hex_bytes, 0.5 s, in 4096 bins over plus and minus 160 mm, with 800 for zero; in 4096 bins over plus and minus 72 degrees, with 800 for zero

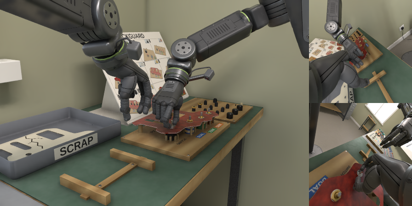R 43 243 654, -2 100 -5, -45 -5 -89, 11, tips 14 22 91, 15 55 91, 6 36 58, -8 34 52, -18 34 47. L -37 164 533, 0 100 0, -52 0 -85, 40, tips 13 -13 104, 20 -66 105, 6 -65 105, -8 -34 56, -18 -33 50. Base. Camera 273, 0 26 96, 100 -1 0

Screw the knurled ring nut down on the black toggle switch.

7FA80D8028068077A8E6A80682A7EA8007E57FC8007FF8307F480082E7FC7F38257FA80F80280080080082F800800800800800800800800800800800800800800800800800800
